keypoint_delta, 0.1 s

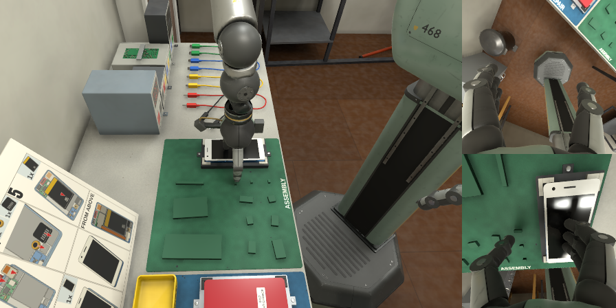R 30 583 476, 1 100 0, -4 0 100, 83, tips 0 -52 145, 23 49 146, 0 49 147, -23 49 147. L 342 370 167, 0 100 0, -57 0 82, 126, tips 0 76 145, 23 -74 147, 0 -74 147, -23 -74 147. Base. Camera 625, 2 76 65, 100 -3 0

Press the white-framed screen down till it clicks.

R501513499500499495499500504t500499500i500500500m500500500r500500500 L501500501 B500500500
